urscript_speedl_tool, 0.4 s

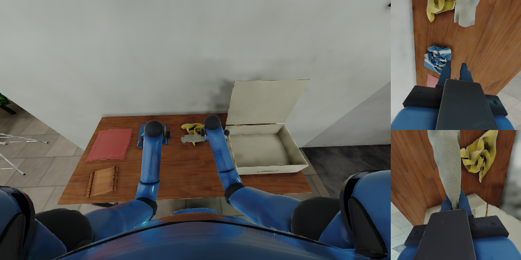R 76 675 441, -1 96 27, -3 -27 96, 19. L -171 637 406, -1 93 37, 12 37 -92, 25. Base. Camera 907, 0 80 60, 100 0 0

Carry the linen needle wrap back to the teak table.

speedl(in_tool([0.000, 0.000, 0.000, 0.00, 0.00, 0.00]), a=5) # right
rq_move(228) # right
speedl(in_tool([0.000, 0.000, 0.000, 0.00, 0.00, 0.00]), a=5) # left
rq_move(188) # left
set_base([-0.001, 0.025, -0.003])
